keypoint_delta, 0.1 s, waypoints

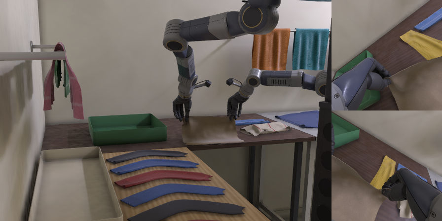R 315 368 1747, -19 98 -5, -26 0 97, 0, tips 16 40 125, 21 52 126, 4 48 126, -13 47 121, -28 49 110. L 98 368 1704, 8 100 3, 25 0 -97, 0, tips 13 -41 125, 23 -50 125, 4 -49 126, -13 -47 122, -28 -49 109. Base. Camera 468, 0 19 98, 100 0 0

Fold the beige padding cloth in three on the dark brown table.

R496507510501500500501500500t501520492i499486495m500495497r500501500l500500500 L495507511501500499501500499t503481493i497511495m501507496r500500500l500500500 B500500500
